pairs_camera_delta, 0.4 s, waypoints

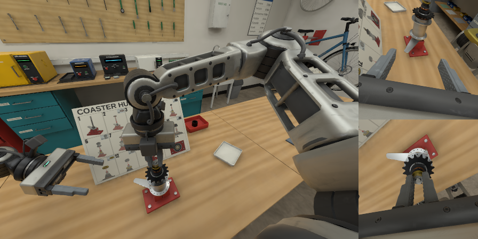R -67 117 334, 0 83 56, 100 -4 6, 16. L -257 165 353, 93 28 25, 6 56 -83, 79. Base. Camera 475, 0 -83 -56

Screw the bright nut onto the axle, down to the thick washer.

R: rotation rx=-0.4 ry=+30.7 rz=+20.9 grip=-7 | L: position x=+0 y=+0 z=+0 rotation rx=+0.1 ry=-0.1 rz=+0.0 | base forward=+0 left=+0 turn_left=+0.0
